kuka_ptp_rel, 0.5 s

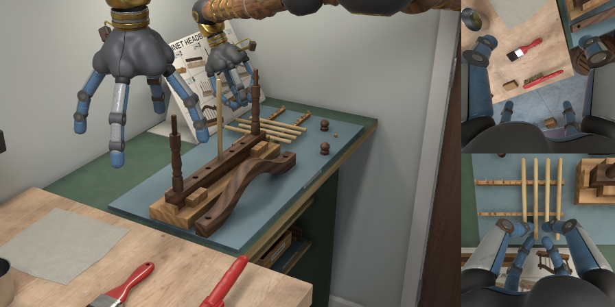R joints -12 79 101 57 83 96 110, 715 -410 101, -40 14 -91, 84 44 -30, 28, tips 0 -24 179, 24 0 178, 0 24 178, -24 0 178. L joints 54 102 -95 88 -78 85 -57, 746 382 350, 0 0 -100, 0 -100 0, 195, tips 0 110 179, 110 0 179, 0 -110 179, -110 0 179. Torso joints 455. Base. Camera 399 1294 777, 18 -88 -44, -98 -20 -1

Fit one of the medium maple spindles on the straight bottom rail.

R: PTP_REL {A1 2.33, A2 -1.63, A3 0.61, A4 -3.81, A5 0.45, A6 -0.77, A7 1.26}
R: GRIP(28.5)
